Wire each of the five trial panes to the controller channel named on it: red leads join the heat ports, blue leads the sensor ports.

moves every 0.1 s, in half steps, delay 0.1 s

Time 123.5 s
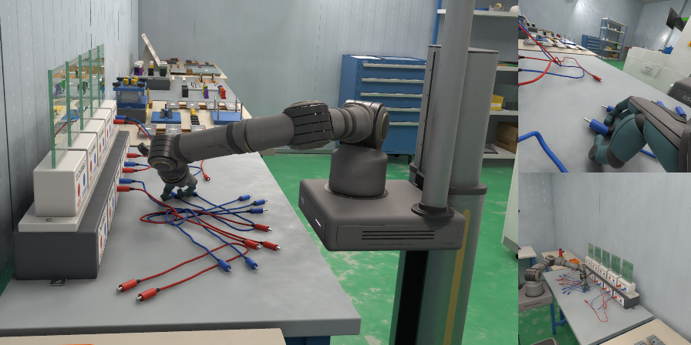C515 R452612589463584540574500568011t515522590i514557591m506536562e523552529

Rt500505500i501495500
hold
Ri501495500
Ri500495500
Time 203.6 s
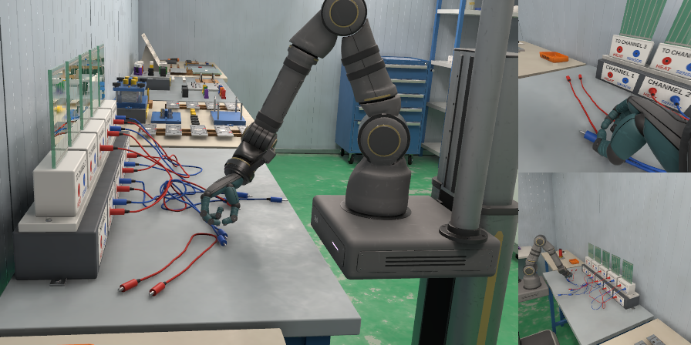C515 R484605522516584448405500470000t515531590i516548592m505536563e539499553

R502522492
R498516498
R498514500
R498514502
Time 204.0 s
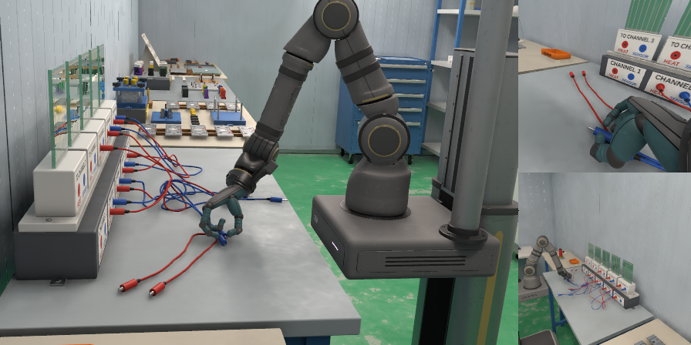C515 R485609519516584448405500470007t515525590i515554592m505536563e535501553

R500514502
R500514502
hold
hold
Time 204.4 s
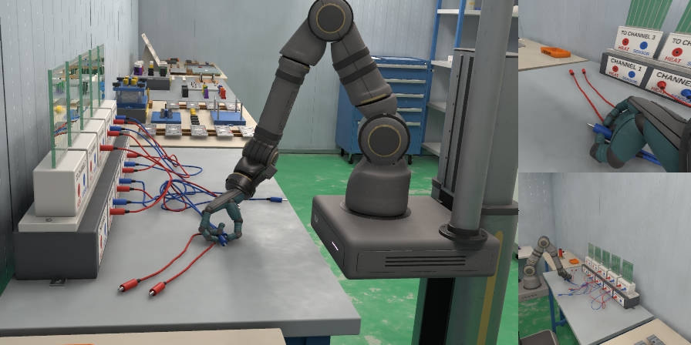C515 R485611519516584448405500470007t515525590i515554592m505536563e533502553

hold
hold
Rt500505500i500496501
hold
Ri500498500
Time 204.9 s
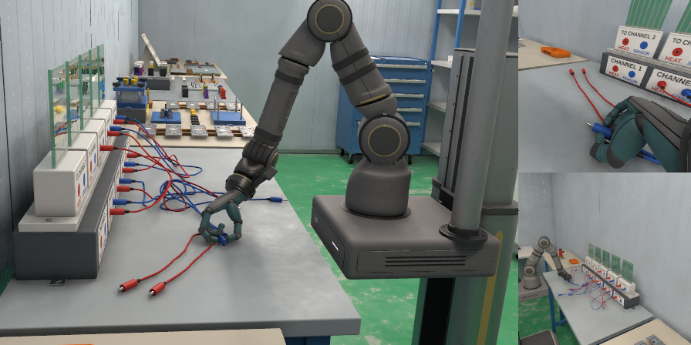C515 R485612519516584448405499470006t515526590i515553591m505536562e533502553

Ri500501500
Rt500501498i500496498m500500499
Rt500504497i501492497m500500498
Rt501507495i502489495m500500497
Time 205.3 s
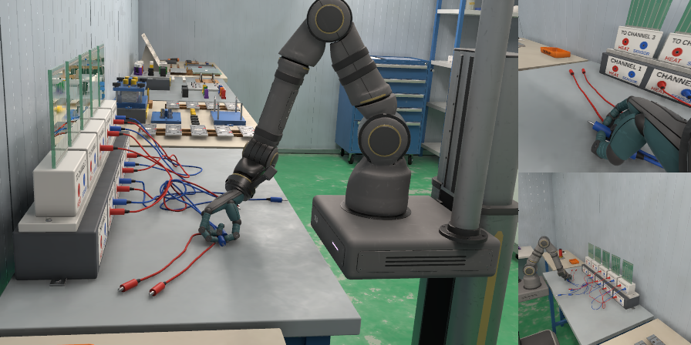C515 R485612519516584448405499470002t515529590i515553591m505536562e533502553

Rt501508496m500500497
Rm500500497
Rm500500497
Ri501491496
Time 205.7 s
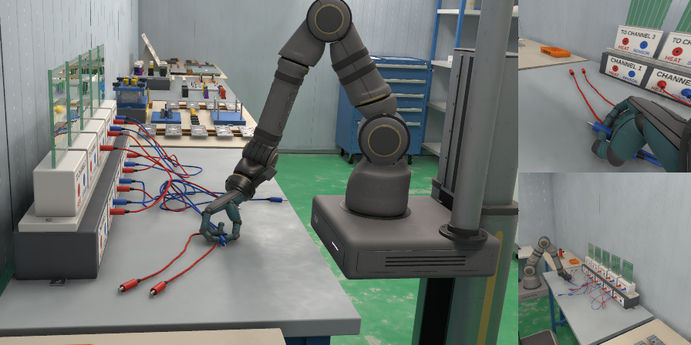C515 R485612520516584448405500470001t515529589i516550590m506536558e532502554

Rm500500497
hold
hold
R502494500t502513493i503487493m500501498
